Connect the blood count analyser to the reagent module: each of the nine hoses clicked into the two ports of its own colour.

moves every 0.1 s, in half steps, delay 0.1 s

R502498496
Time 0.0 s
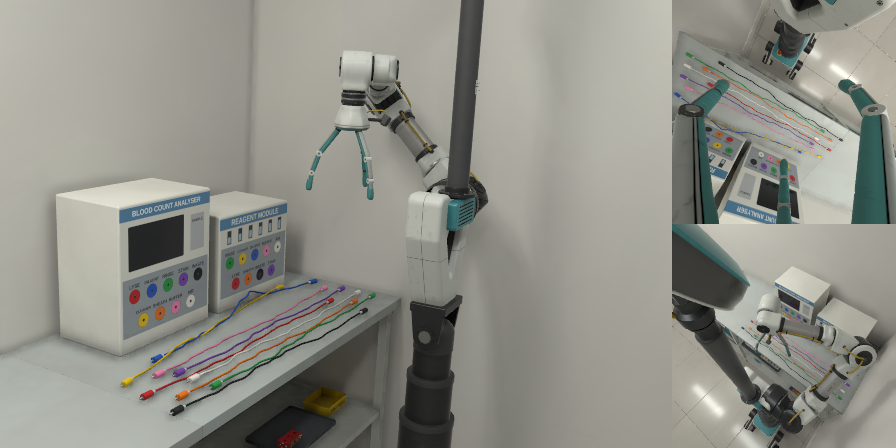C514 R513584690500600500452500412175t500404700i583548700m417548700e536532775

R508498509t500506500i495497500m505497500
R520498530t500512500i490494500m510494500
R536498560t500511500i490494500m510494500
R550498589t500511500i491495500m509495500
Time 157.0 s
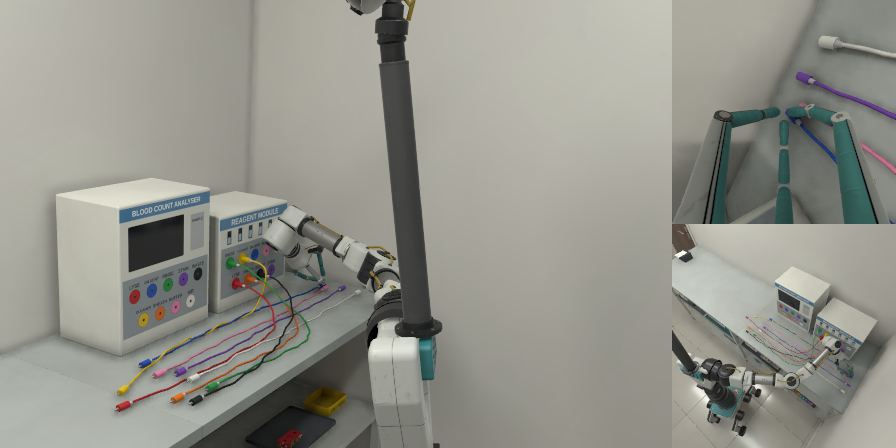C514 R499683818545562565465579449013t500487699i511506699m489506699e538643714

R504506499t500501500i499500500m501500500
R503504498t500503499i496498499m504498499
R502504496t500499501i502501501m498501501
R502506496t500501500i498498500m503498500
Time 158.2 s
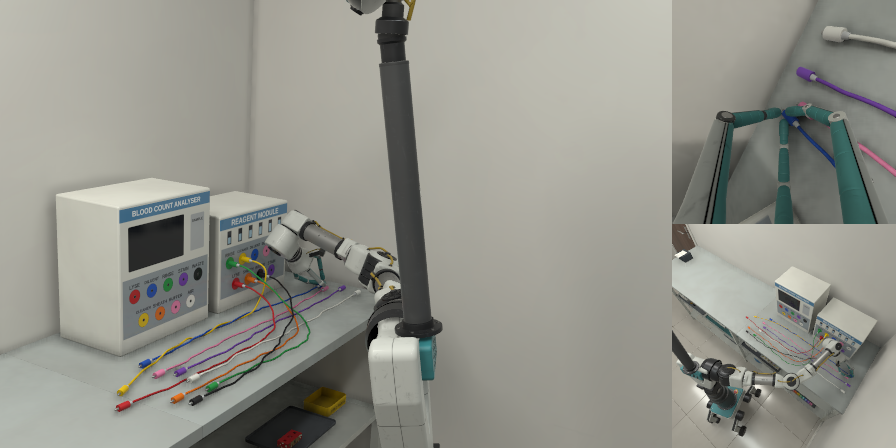C514 R498687821541562567468579447010t500488699i511504699m490506700e539644714

R486498512i500504501m501500499
R492498506
R497498502500496500500i499503500
Ri498504500
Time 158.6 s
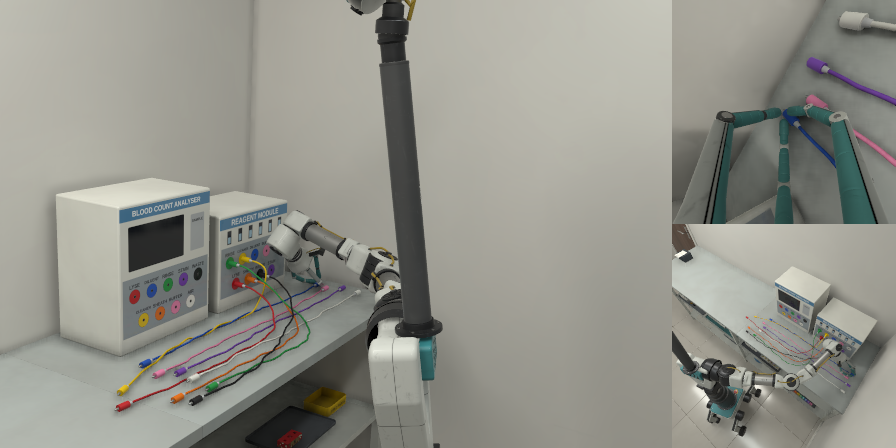C514 R495687823537562570471579446011t500488699i512505700m490506699e540644715

hold
R501498497
R497492488t500494500i504507500m494503500
R488484472t500488500i510511500m489506500
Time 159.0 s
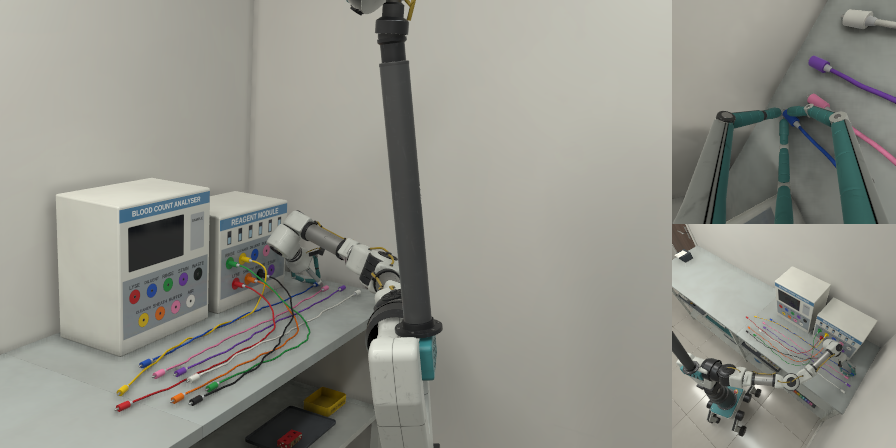C514 R495687823536562570472579445014t500487699i512507699m489506699e540644715

R480476456t500488500i513512500m489506500
R475472445i508503500
R477476448i502497500
R483482461i499496500
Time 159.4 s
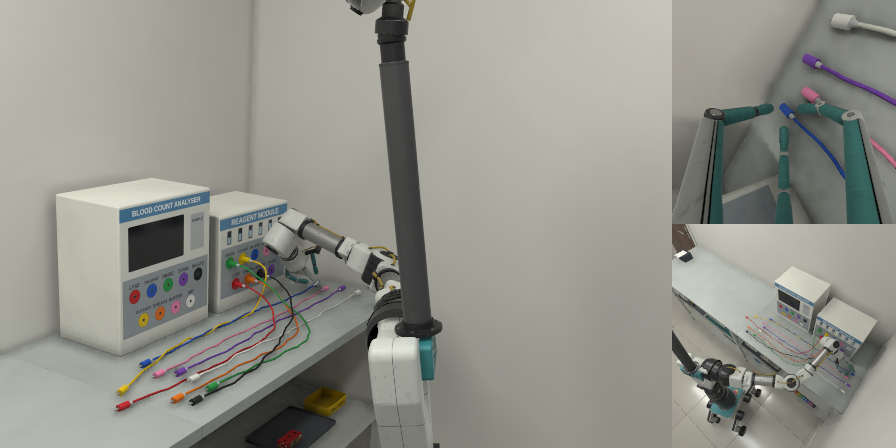C514 R491684816536562570472579445039t500475699i523515700m478512699e541643715

R492490477
Ri499499500
hold
hold
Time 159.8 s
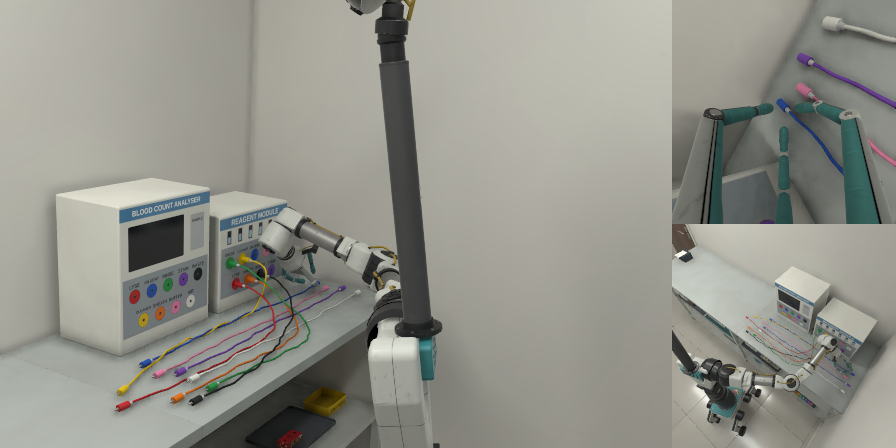C514 R490683813536562570472579445038t500475699i522513700m478512699e541643715

hold
R502496496
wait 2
R512506514502500499500t500505500i495497500m504498500
R519516528502502499500t500510500i491495500m509495500
R518524531t500503499i495497498m504498499
R513524520t500501500i499499500m500500501
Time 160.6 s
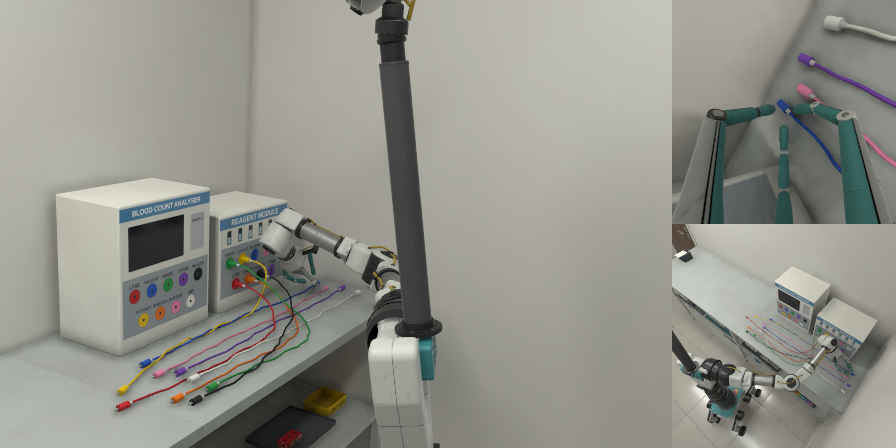C514 R491685816537561570472579446023t500482699i515509700m484509699e540644715

R508518509t500503501i498499501m502499501
R506514501t500503499i496498499m504498499
R505508504t500501500i499499500m502499500
R505504504t500502499i498499499m502499499
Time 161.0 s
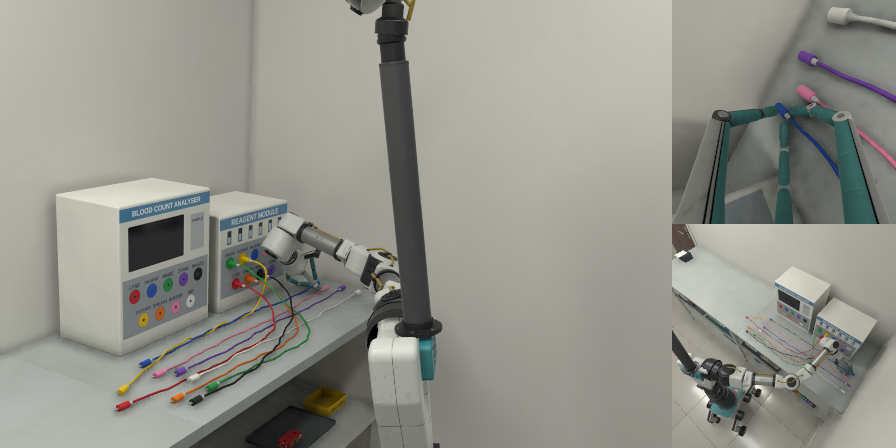C514 R492688818537561570472579446018t500484699i512507699m487508699e540644715

R505500504t500507499i494496498m507496498
R505498504t500511497i488494496m512494496
R502496499t500509497i489494496m511494496
R501496494t500494502i505504502m495503502
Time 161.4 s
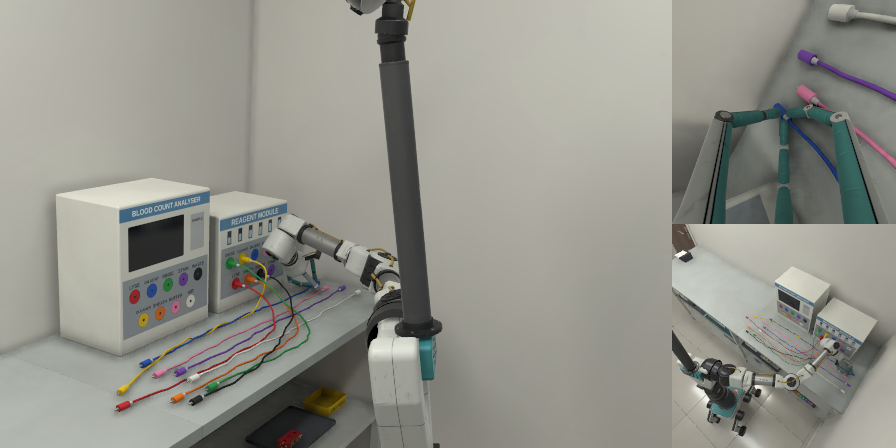C514 R493689820537561570472579446006t500491697i508504697m491505697e540645714

R500496493t500492503i506504503m494504503
Rt500492503i507505503m494504503
Rt500499501i504503502
Rt500502500
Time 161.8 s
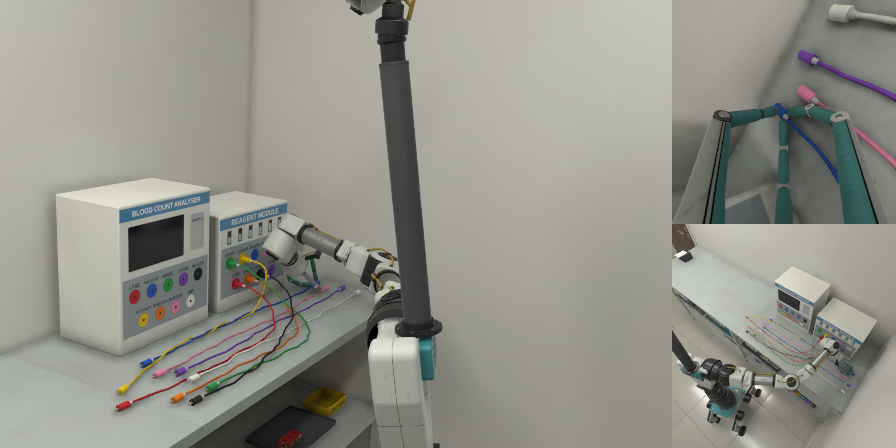C514 R493689819537561570472579446017t500484700i513507700m487506700e540645715

Rt500502499
Rm498503500
Rt500506500i496499500m505499500
R501502497t500505500i495498500m505498500
Rt500505500i495498500m505498500
R503502498t500501500i495498500m501500500
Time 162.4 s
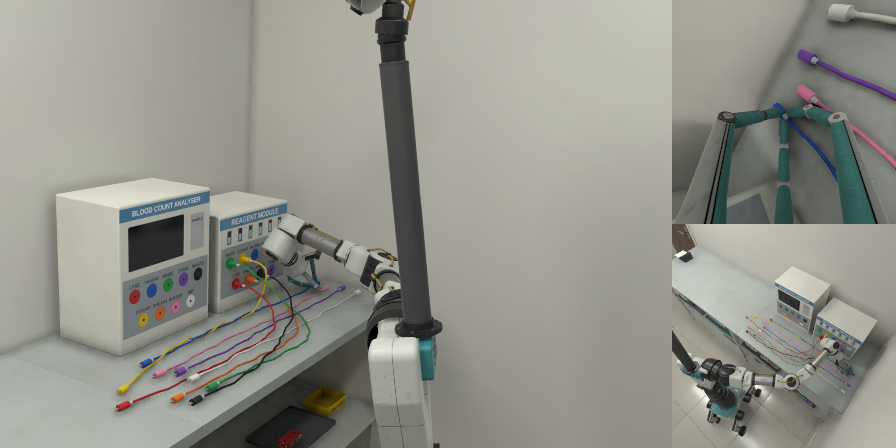C514 R493689819537561570472579446008t500489700i509504700m490505700e540645714

R503500498t500503499i497499499m504499499
Rt500508497i492496497m509496497
Rt500509497i492496496m510496496
Ri491496496m510495496
Rt500509497i490495496m511495496
Rt500510496i489494495m512494495
Rt500511496i487494495m514493495
R502498499
R501496497
hold
R503494498t500512496i486493494m515493494
hold
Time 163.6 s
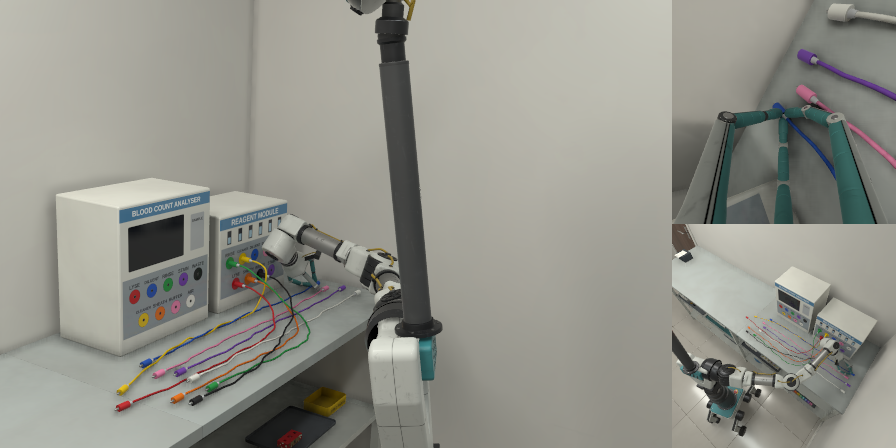C514 R493689819537561570472579446005t500491699i508504699m492504699e540645715

hold
hold
R502494496
R502492496
R501488494
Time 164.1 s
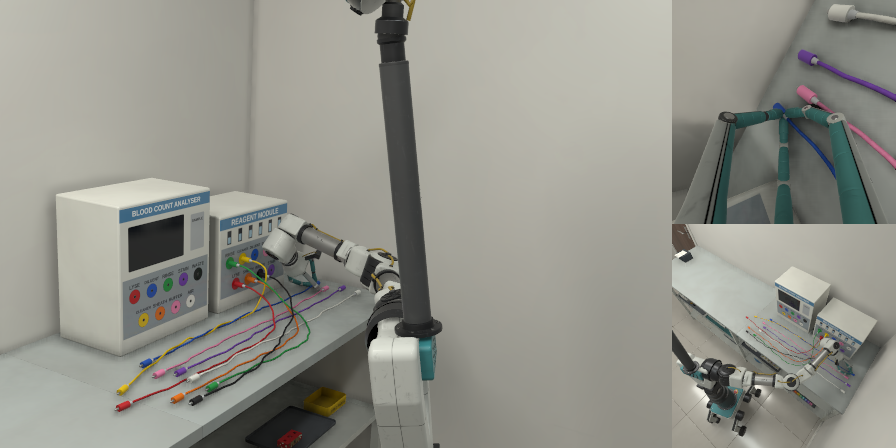C514 R493689819537561570472579446004t500492699i508504699m492504700e540645715

R501484494
R500478493
R500474493
R499470491
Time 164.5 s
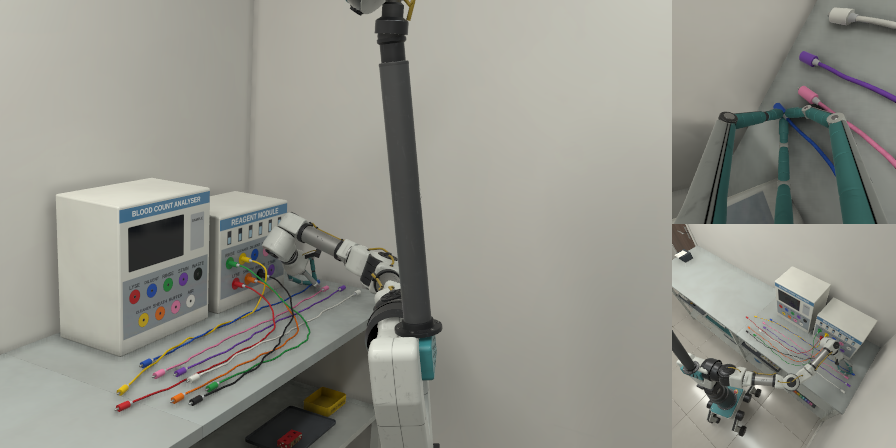C514 R493687819537561570472579446004t500492699i508504699m492504700e540644715

R498468489
R497468488
R497468488
R498476489
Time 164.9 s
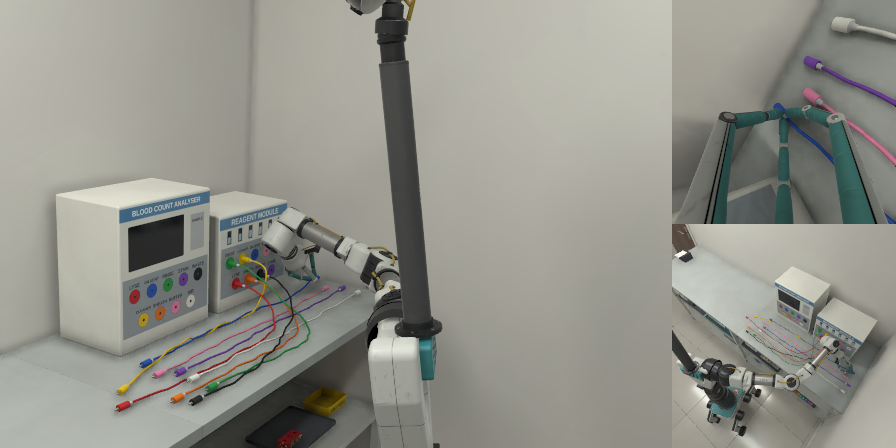C514 R492683818537561570472579446004t500492699i508504699m492504700e540643715

R500484493
R501492494
hold
hold
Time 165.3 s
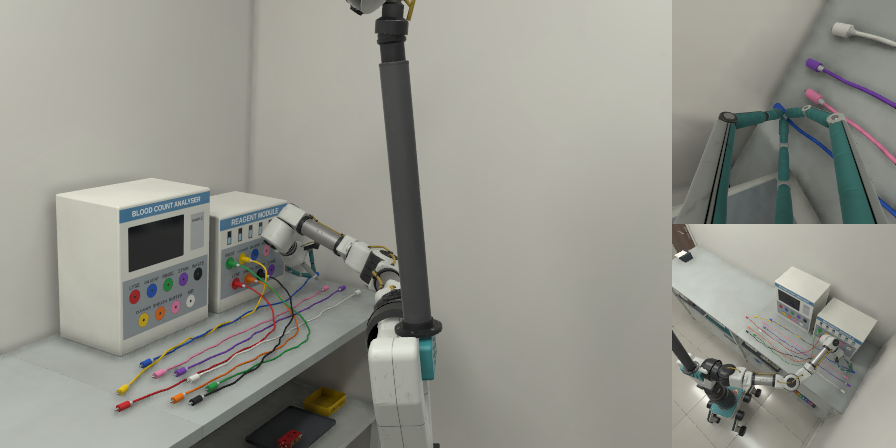C514 R492680817537561570472579446004t500492699i508504699m492504700e540643715

R503488486500492500500
R503482476500484500500
R505470461501470502500
R503462450501460502500
R501454444501454502500
